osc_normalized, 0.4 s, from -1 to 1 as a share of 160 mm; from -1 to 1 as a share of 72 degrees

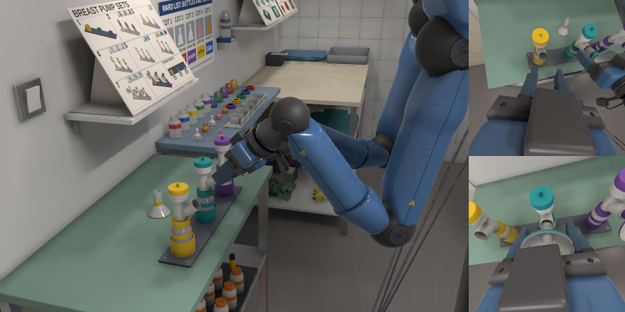R 550 79 977, 82 0 -57, 0 -100 0, 73. L 493 255 1056, 67 -24 -71, -34 -94 0, 36. Base. Camera 190 1126 1485, 28 -88 -39, -95 -30 -2

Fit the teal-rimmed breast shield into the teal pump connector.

[0.046, 0.004, -0.033, 0.006, 0.001, 0.000, -0.45, 0.000, 0.000, 0.000, 0.000, 0.000, 0.000, 0.24, 0.000, 0.000, 0.000]
